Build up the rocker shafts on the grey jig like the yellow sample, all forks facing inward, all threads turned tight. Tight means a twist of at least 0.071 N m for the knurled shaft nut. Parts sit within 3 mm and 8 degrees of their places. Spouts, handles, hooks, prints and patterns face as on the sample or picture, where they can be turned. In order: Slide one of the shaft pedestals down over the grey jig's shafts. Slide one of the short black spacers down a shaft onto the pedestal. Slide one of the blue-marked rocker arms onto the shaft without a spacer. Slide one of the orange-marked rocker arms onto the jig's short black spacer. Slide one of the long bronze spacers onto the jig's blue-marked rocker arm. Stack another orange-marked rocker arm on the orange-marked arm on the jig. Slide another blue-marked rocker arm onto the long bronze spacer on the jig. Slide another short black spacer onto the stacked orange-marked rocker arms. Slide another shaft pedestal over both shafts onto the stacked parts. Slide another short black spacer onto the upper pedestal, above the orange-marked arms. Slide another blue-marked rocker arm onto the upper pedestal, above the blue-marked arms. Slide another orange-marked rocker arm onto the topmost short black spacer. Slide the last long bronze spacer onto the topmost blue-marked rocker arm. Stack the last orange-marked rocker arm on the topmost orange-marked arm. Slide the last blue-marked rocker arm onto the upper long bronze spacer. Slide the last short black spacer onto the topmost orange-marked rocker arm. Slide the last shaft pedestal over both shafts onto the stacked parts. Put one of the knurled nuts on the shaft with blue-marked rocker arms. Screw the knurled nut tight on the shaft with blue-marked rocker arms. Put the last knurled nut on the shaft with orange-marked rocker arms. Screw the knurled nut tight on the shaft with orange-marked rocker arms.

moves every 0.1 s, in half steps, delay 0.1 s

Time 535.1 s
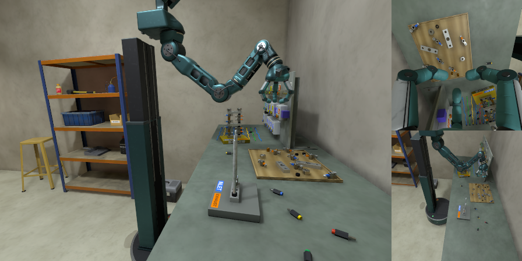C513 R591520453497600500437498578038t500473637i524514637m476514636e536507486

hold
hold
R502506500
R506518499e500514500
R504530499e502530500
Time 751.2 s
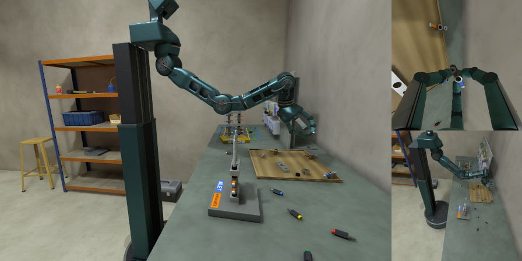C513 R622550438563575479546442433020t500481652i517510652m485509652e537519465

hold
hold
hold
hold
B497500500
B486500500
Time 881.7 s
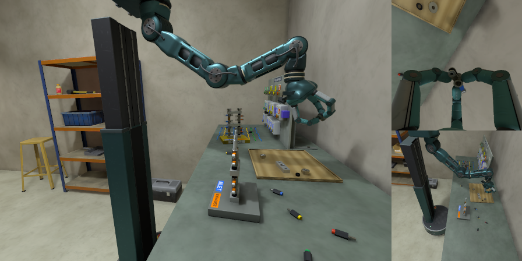C513 R605530397562576482576436491021t500481636i516509636m485509635e526492435

R432508492473438513500
R426500494475438514500
R421494496477438516500
R420488495476438518500
R421486498478438518500
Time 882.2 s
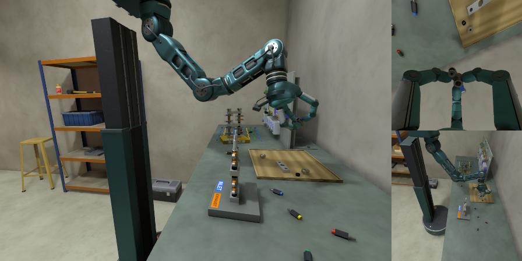C513 R586532395558582499571451550021t500481636i516509636m485509635e514503436

R423484498480438521500
R423482498480438523500
R425480498480438523500
R425480498481438525500
R427482497481440527500
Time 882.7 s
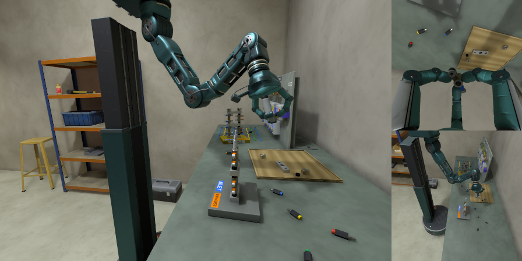C513 R564528394538592510536476590021t500481636i516509636m485509635e505509436

R430484495481440527500
R432488496481440527500
R433494498483442527500
R442500495483450525500
R456504496486460520500
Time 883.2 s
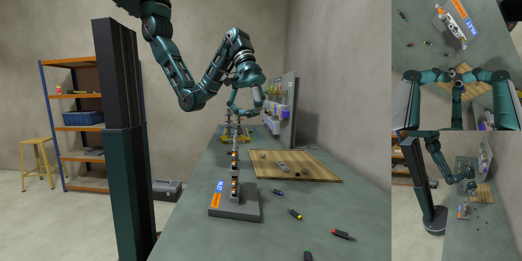C513 R544524393510599506485496599021t500481636i516509636m485509635e500512437

R476502498494478513500
hold
R500500500500500500500
hold
hold
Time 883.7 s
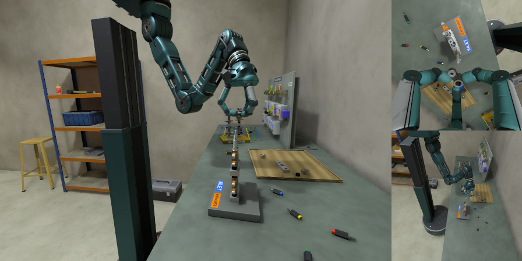C513 R538525392499600500467500595021t500481636i516509636m485509635e497514439

hold
hold
R495506495498502502500
R492514490496504501500
R488524488496506501500
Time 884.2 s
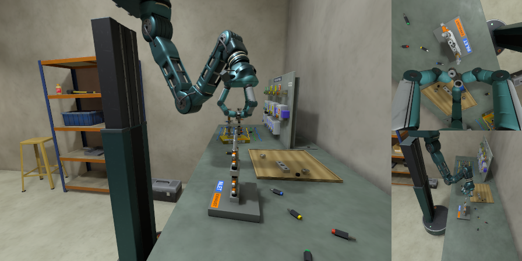C513 R537526392499600499468500595021t500481636i516509636m485509635e497514439

R486528487496508501500
R489526492496506501500
R494522497
R498514500
hold
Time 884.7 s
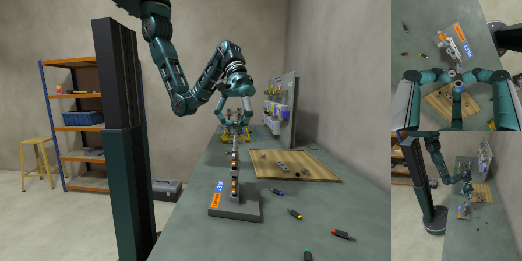C513 R535532389498600496472503596021t500481636i516509636m485509635e493517442

hold
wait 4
R502502500
R502506498
R500512498
R500514500
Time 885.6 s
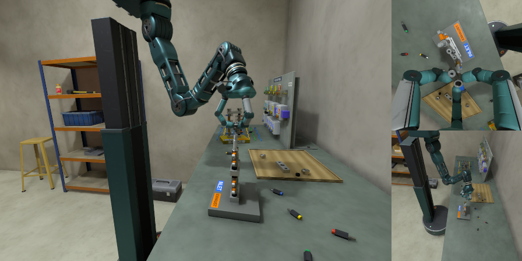C513 R535533389498600496472503596021t500481636i516509636m485509635e492517442

R500516502
R500516500
R500514500
R500510500
R500506500
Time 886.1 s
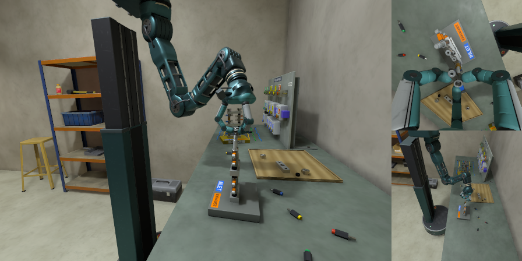C513 R535537389498600496472503596021t500481636i516509636m485509635e491518444

hold
hold
hold
R500510500
R500520500
R500526500
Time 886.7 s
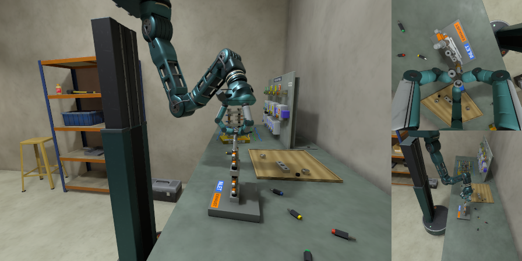C513 R535539389498600496472503596021t500481636i516509636m485509635e490518444

R500528500
R500526500t500501500
R500520500
R500514500i497498499
R500508500t500501499
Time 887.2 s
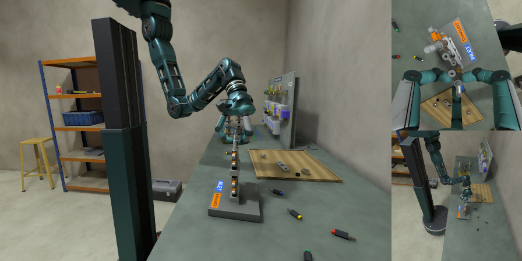C513 R535546389498600496472503596020t500482636i516510636m485509635e487520447

R500504500
hold
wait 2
Rt500499500i500500499m499500500
Rt500495501i504502500m495503501
Rt500492501i506504500m493504501
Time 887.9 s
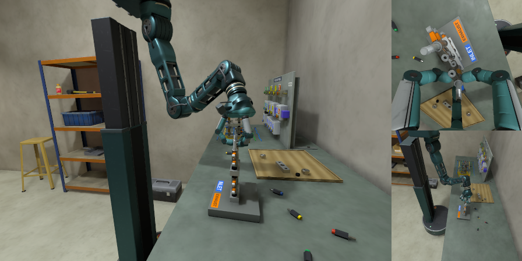C513 R535547389498600496472503596020t500482636i516509636m485509635e487520447

Rt500493501i506504500m493504501
Rt500496500
hold
hold
hold
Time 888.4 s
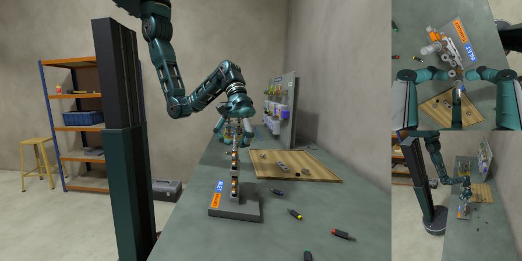C513 R535547389498600496472503596037t500473636i523514636m477513637e487520447

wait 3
R500496500
R500486500
R500474500
R500452500
R502432502
R515416507
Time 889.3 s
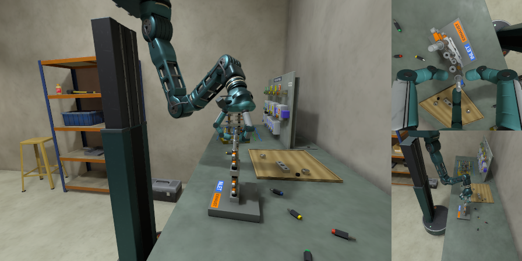C513 R535541389498600496472503596037t500473636i523514636m477513637e489519445

R534412514502496502500
R562428526502492502500
R585452536502488502500
R598474542502486502500
R600488541502486502500
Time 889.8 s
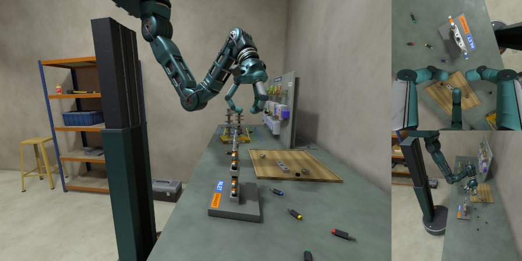C513 R547521394497600497467502594037t500473636i523514636m477513637e504511439

R585496536502486500500
R564500528502488498500
R534502514500494498500
R509500504
R500500500
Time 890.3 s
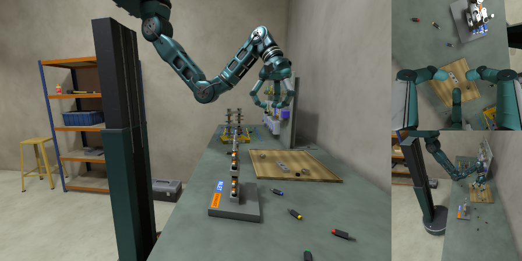C513 R567520403496600497457501590037t500473636i523514636m477513637e516505442

hold
hold
R500508500e498508500
R500522500e498522500
R500536500e500536500
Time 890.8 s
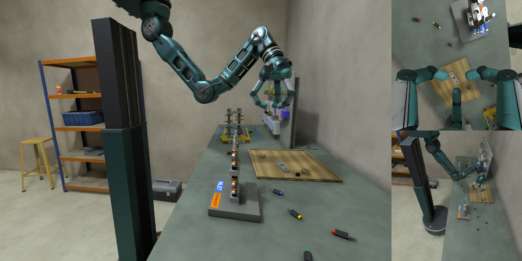C513 R567521403497600497457501590037t500473636i523514636m477513637e515505442

R500546500e498544500
R500552500e496546501
R500546500e498542502
R500540500e500540500
R500540500e500540500
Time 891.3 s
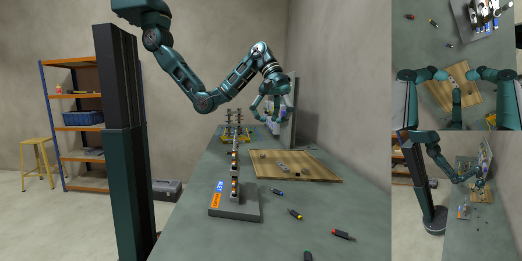C513 R567533403497600497457501590037t500473636i523514636m477513637e515516443

R500540500e500540500
R500538500e500540500
R500538500e500540498
R500538500e500540498
R500534500e502538498
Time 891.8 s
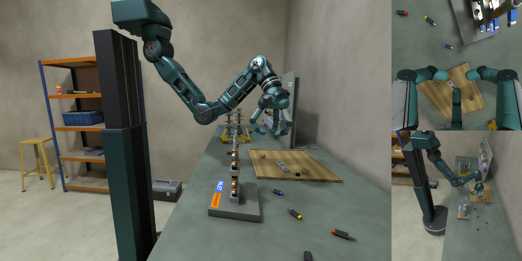C513 R567544403497600497457501590037t500473636i523514636m477513637e515527443

R500524500e507532497
hold
hold
hold
hold
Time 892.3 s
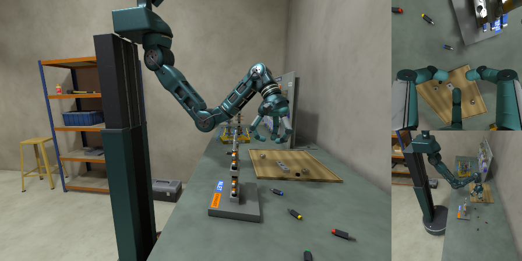C513 R567549403497600497457501590037t500473636i523514636m477513637e516534442

hold
R528508511502490500500
R559514523502480498500
R583522534502472498500
R598530540503466496500
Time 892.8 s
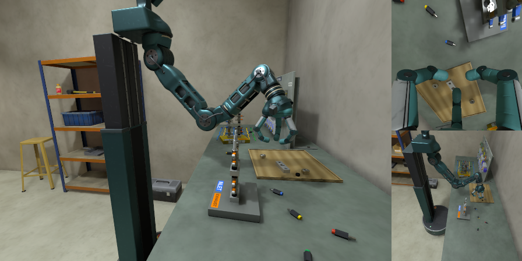C513 R573550405497600498451500587037t500473636i523514636m477513637e518532443

R600544541503466496500
R593560537503470496500
R572580529501476496500
R549596521501482496500
R524594511
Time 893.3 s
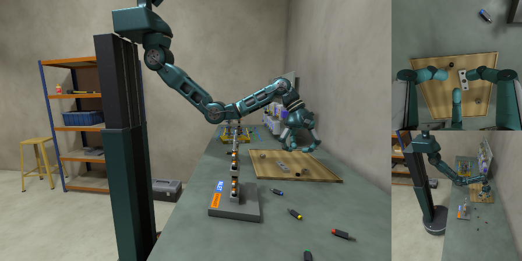C513 R597564415498600500429499570037t500473636i523514636m477513637e526526447

R508576503
R500544500
hold
hold
hold
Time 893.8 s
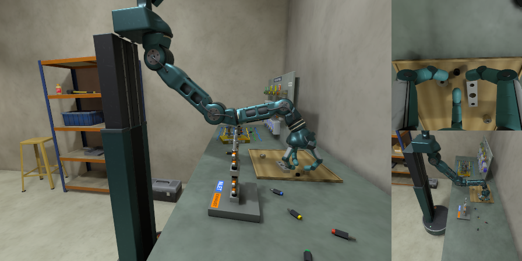C513 R601580417500600500426500567037t500473636i523514636m477513637e525527448

hold
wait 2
R500508500t500505500i496498500m504497500
R500516500
R500522500i496498500
R500524500t500504498i494497497m506497497
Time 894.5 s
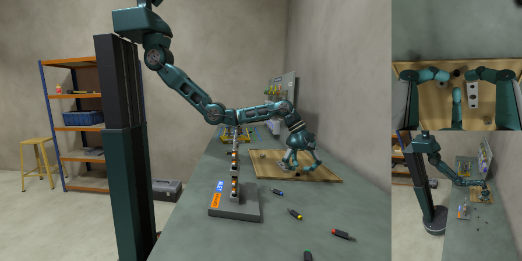C513 R601582417500600500426500567031t500477637i521512636m479512637e525528448

R500522500t500500501i499499500m501499500
R500518500t500502498i495497497m505497497
Rt500499501i501501502m498501502
Rm498501501
hold
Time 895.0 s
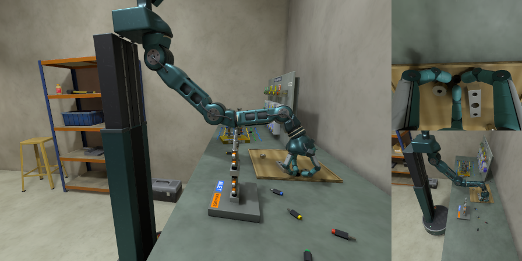C513 R601587417500600500426500567022t500480635i516509635m484509635e525528448

hold
R498502500t500503500i497499500m502499500
R500504500t500505500i495497500m504498500
R500504498t500505500
R500502500t500504500i495497500m504498500
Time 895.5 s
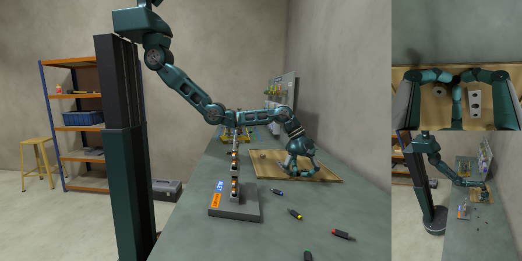C513 R601588417500600500426500567020t500482637i515509637m484509636e525528448

R500502500t500504500i495497500m504498500
Rt500504500m504498500
Rt500499500i499500500m502499500
Rt500501498i497498497m502499498
hold
R500500500m502499498
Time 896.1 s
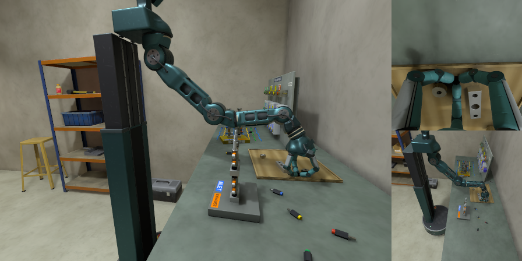C513 R601588417500600500426500567012t500485636i511506637m487508637e525528448

R500494500
R498482500i498499499
R496448497
R490416490500504500500
R468408474502516500500
